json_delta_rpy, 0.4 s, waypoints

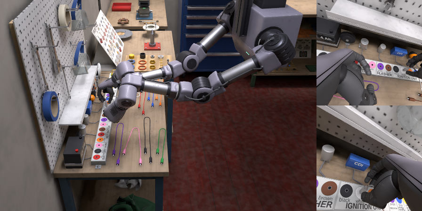R 724 -154 67, 5 0 -100, 85 -52 5, 21, tips 15 29 124, 22 65 125, 5 64 125, -11 40 62, -27 39 55. L 681 42 128, -29 -72 -63, -86 -9 50, 10, tips 15 -29 109, 22 -64 110, 5 -43 74, -11 -40 66, -27 -37 59. Base. Camera 731 1296 1000, -16 -81 -56, -98 19 0

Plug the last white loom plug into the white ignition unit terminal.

{"right": {"position": {"x": 0.6, "y": 1.7, "z": 0.9}, "grip": 0.13, "thumb": {"thumb_x": 0.0, "thumb_y": 5.2, "thumb_z": 0.0}, "index": {"index_x": 0.0, "index_y": -4.0, "index_z": 0.0}, "middle": {"middle_x": 0.0, "middle_y": -3.7, "middle_z": 0.1}, "ring": {"ring_x": -0.2, "ring_y": 0.2, "ring_z": 3.2}, "little": {"little_x": 0.0, "little_y": -1.6, "little_z": 4.1}}, "left": {"position": {"x": 0.0, "y": 0.0, "z": -0.2}, "thumb": {"thumb_x": -0.1, "thumb_y": -0.1, "thumb_z": 0.0}, "index": {"index_x": 0.3, "index_y": 0.0, "index_z": 0.0}, "middle": {"middle_x": 0.0, "middle_y": 0.2, "middle_z": -0.4}, "ring": {"ring_x": -0.1, "ring_y": 0.0, "ring_z": -0.3}, "little": {"little_x": -0.3, "little_y": 0.1, "little_z": 0.1}}}
